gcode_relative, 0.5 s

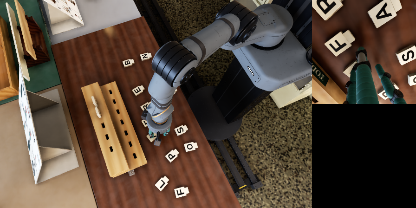R 517 110 23, 1 0 -100, -96 -27 -1, 54. Base. Camera 634 344 1013, -15 -34 -93, -92 39 1

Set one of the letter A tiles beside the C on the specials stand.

G91 G1 X15.7 Y4.3 Z10.4 A0.0 B0.0 C0.0 S54.2
